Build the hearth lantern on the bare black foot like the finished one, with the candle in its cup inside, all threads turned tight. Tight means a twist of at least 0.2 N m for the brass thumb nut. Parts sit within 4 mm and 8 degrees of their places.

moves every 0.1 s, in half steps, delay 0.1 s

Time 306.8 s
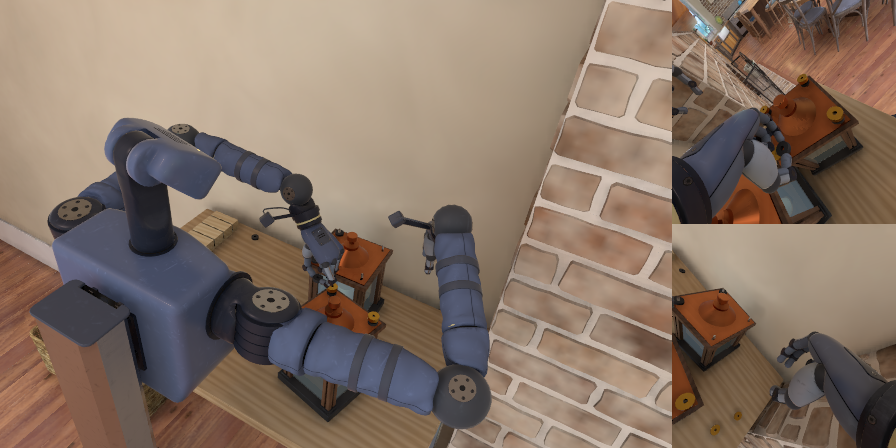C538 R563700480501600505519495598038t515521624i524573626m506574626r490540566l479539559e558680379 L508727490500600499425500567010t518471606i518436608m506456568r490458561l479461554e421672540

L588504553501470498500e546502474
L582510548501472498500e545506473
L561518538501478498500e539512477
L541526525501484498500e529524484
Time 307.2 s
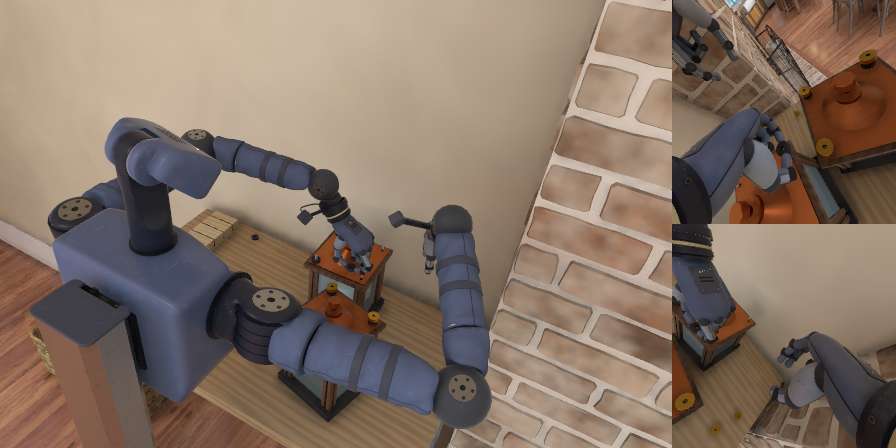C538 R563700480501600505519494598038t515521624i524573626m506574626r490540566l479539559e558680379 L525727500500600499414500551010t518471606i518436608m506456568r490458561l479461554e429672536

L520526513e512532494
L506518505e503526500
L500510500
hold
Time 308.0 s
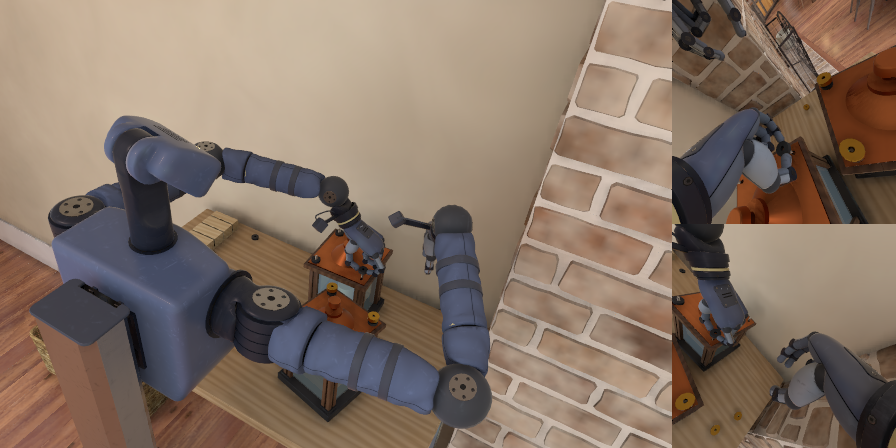C538 R563700480501600505519495598038t515521624i524573626m506574626r490540566l479539559e558679378 L531733503500600499410501545010t518471606i518436608m506456568r490458561l479461554e433678534

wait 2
L500502500
L499504502e496512502
L497504500e500518503
L498504499e500516500
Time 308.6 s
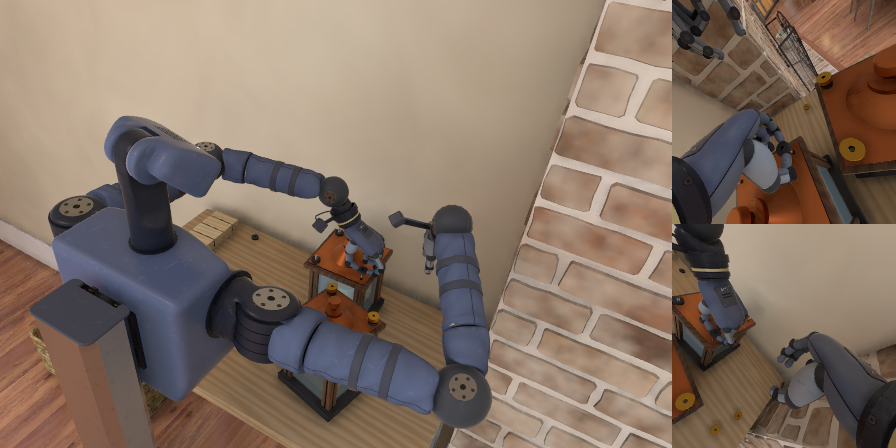C538 R563700480501600505519495598038t515521624i524573626m506574626r490540566l479539559e558680378 L531733504500600499410501545010t518471606i518436608m506456568r490458561l479461554e433679534

L500504500e497510500
L500506500e497506500
L500508500e497506500
L498512499
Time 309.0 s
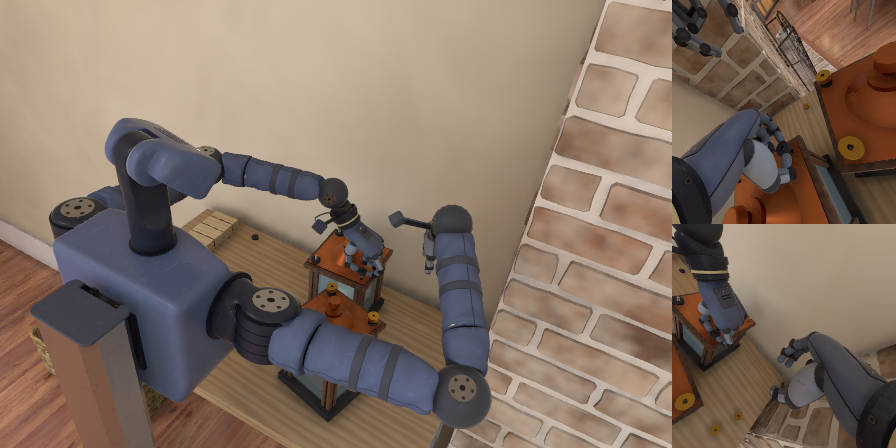C538 R563700480501600505519494598038t515521624i524573626m506574626r490540566l479539559e558680379 L531734504500600499410501545010t518471606i518436608m506456568r490458561l479461554e432682534

L498518499
L500520500
L500516500
L500510500
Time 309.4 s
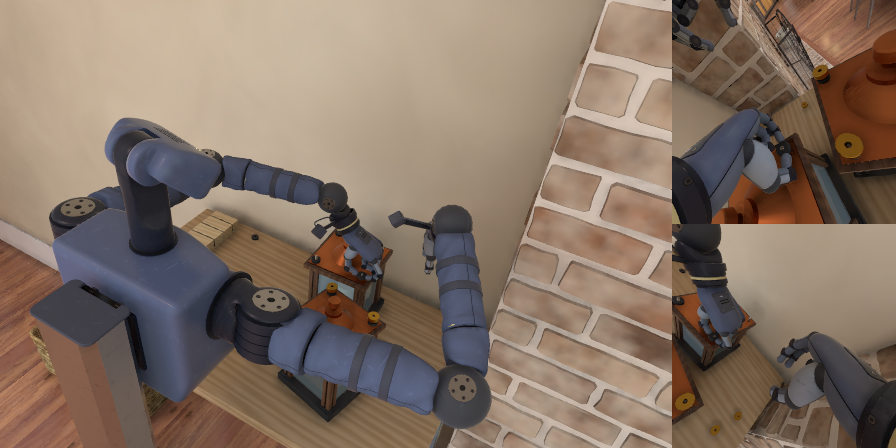C538 R563700480501600505519495598038t515521624i524573626m506574626r490540566l479539559e558680379 L531738504500600499410501545010t518471606i518436608m506456568r490458561l479461554e433684534

hold
L499502502
hold
hold
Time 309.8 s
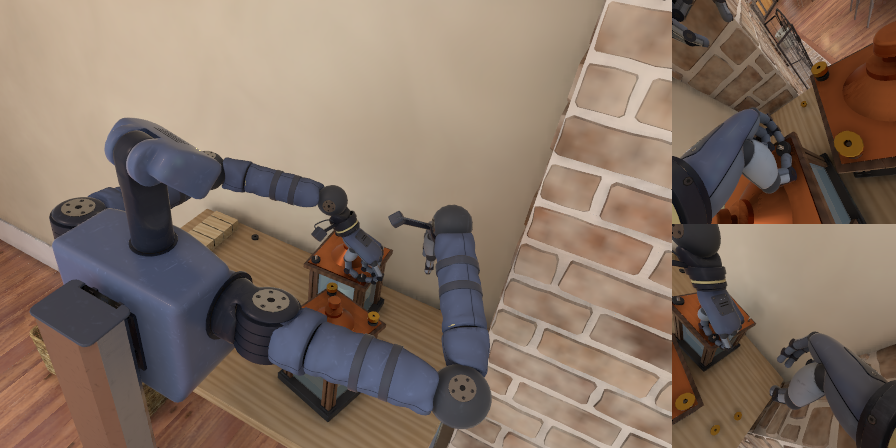C538 R563700480501600505519495598038t515521624i524573626m506574626r490540566l479539559e558680379 L531739504500600499410501545010t518471606i518436608m506456568r490458561l479461554e433685534

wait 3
Li500502500
Lt500500501i500501500
Lt500502500i500498500
Lt500503500i500497500
Lt500505501i500496500
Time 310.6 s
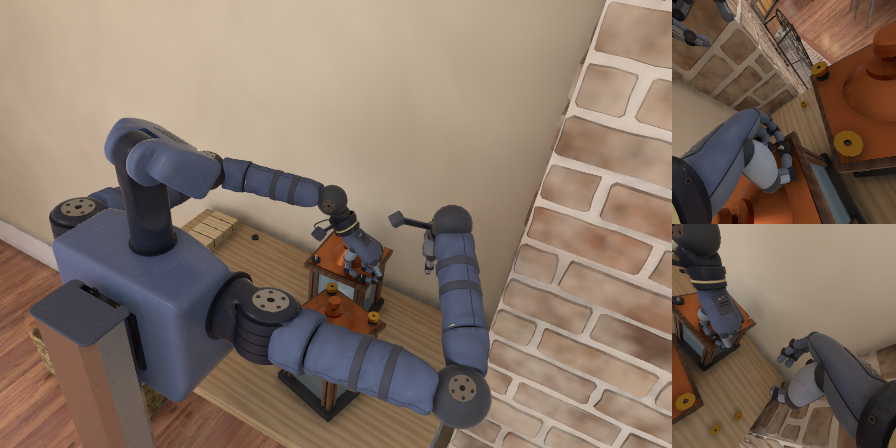C538 R563700480501600505519495598038t515521624i524573626m506574626r490540566l479539559e558680379 L531739504500600499410501545012t518473607i518435608m506456568r490458561l479461554e433685534

Lt499508500i499491500m500500502r500500501l500500501
Lt499508500i499491500m500501504r500500502l500500503
Lt498507500i499495500m500501505
Lt499505500r500500502
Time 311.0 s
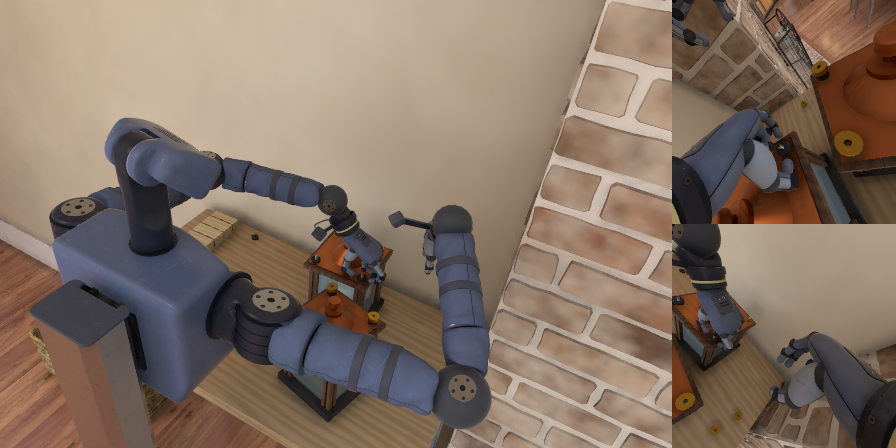C538 R563700480501600505519495598038t515521624i524573626m506574626r490540566l479539559e558680379 L531739504500600499410501545024t517480606i517426608m506456571r490458562l479461556e433685534

Lt499503500m500500503r500500502l500500502
L498498499t501502500
L498492499l500500502
L491482498500496500500t501499500r500501501
L479470495500492500500t500497500l500500501
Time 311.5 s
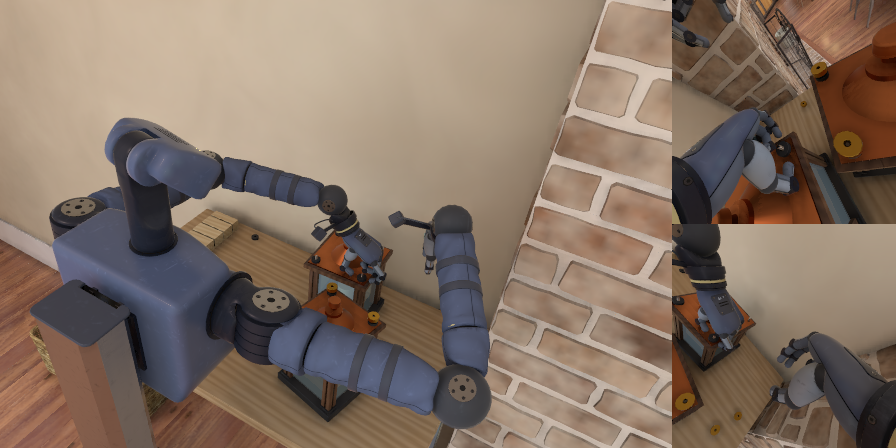C538 R563700480501600505519495598038t515521624i524573626m506574626r490540566l479539559e558680379 L530738503500600499410501544027t517483607i516426608m506457574r490458565l479461558e432684534

L460464487500484500500r500501501l500500501
L437464481500476500500
L421464476500470500500t500499500
L409466475499464502500e438432524
